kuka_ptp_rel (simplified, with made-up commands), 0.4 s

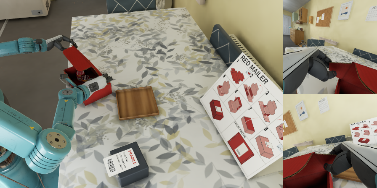R joints 43 50 -76 112 -33 -44 155, 528 -133 146, 51 71 -49, 86 -48 20, 17, tips 17 35 123, 22 65 125, 5 70 125. L joints 12 31 -32 114 -19 -43 111, 536 155 148, 60 -60 -53, -77 -61 -18, 20, tips 15 -31 124, 21 -64 126, 4 -69 124. Torso joints 320. Base. Camera 197 -862 831, 43 55 -71, 78 -62 -1

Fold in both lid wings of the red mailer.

R: PTP_REL {A1 -2.44, A2 -4.09, A3 7.18, A4 -1.61, A5 11.73, A6 -2.39, A7 -2.07}
R: GRIP(25.1)
R: SET_thumb({thumb_x -0.4, thumb_y -2.7, thumb_z 0.2})
R: SET_middle({middle_x -0.6, middle_y -3.3, middle_z 0.4})
L: PTP_REL {A1 5.65, A2 2.32, A3 -1.70, A4 -5.29, A5 14.19, A6 5.71, A7 1.43}
L: GRIP(26.6)
L: SET_thumb({thumb_x -0.6, thumb_y -1.2, thumb_z 0.0})
L: SET_index({index_x -0.1, index_y 1.0, index_z -0.5})
L: SET_middle({middle_x -0.1, middle_y 4.3, middle_z 0.7})
